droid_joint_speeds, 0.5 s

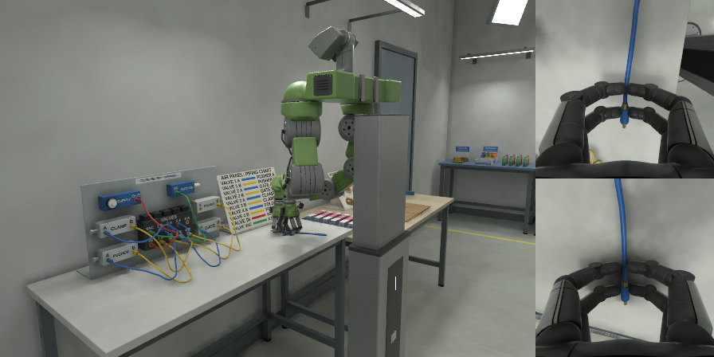R joints 3 -6 47 53 38 -115 -78, 508 -221 0, 0 0 -100, -38 92 0, 6, tips 18 -12 131, 18 10 131, -18 13 131, -18 -13 131. L joints -47 -28 89 30 35 -110 74, 348 -88 55, 0 0 -100, -99 16 0, 0, tips 18 9 131, 18 -6 131, -18 -11 129, -18 12 130. Torso joints 802. Base. Camera -610 1202 578, 63 -76 -16, -77 -64 -2

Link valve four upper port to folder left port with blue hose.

[0.00, 0.00, 0.00, 0.00, 0.00, 0.00, 0.00, 1.00, 0.000, 0.012, 0.000, 0.000, -0.013, 0.000, 0.000, 0.000, 0.000, 0.000, 0.000, 0.000, 0.00, 0.00, 0.00, 0.00, 0.00, 0.00, 0.00, 1.00, 0.000, 0.000, 0.000, 0.000, 0.000, 0.000, 0.000, 0.000, 0.000, 0.000, 0.000, 0.000, 0.000, 0.000, 0.000, 0.000]
